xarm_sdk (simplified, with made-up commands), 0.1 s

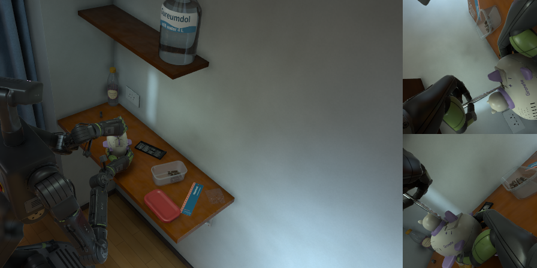R 459 17 80, 45 88 -11, 89 -46 -3, 73, tips 16 3 125, 21 92 126, 4 90 125, -12 85 121, -28 104 102. L 473 28 231, 75 63 -22, -64 77 0, 0, tips 17 -34 107, 19 -52 108, 7 -45 62, -10 -43 56, -22 -42 50. Base. Camera -286 -1063 1271, 61 49 -62, 71 -69 14
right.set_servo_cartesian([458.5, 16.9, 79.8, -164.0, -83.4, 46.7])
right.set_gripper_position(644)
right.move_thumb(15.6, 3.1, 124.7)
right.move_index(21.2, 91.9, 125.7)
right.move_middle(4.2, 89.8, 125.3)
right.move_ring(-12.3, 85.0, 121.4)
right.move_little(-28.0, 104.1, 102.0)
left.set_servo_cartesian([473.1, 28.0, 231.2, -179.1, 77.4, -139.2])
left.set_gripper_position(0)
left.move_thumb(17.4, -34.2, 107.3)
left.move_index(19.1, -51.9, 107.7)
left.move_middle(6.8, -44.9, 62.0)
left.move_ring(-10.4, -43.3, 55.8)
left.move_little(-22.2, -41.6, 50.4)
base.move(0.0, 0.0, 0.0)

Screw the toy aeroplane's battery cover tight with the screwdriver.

right.set_servo_cartesian([459.1, 16.6, 79.0, -164.3, -83.3, 46.9])
right.set_gripper_position(512)
right.move_thumb(18.1, 57.1, 111.7)
right.move_index(19.8, 55.0, 120.8)
right.move_middle(5.0, 69.8, 122.3)
right.move_little(-28.1, 104.8, 101.3)
left.set_servo_cartesian([472.9, 27.6, 230.6, -179.3, 77.4, -139.4])
left.move_thumb(19.0, -44.0, 103.6)
left.move_index(22.1, -39.9, 98.6)
left.move_middle(6.7, -44.9, 62.1)
left.move_ring(-10.5, -43.4, 55.8)
left.move_little(-21.8, -41.5, 50.3)
base.move(0.0, -0.2, 0.0)
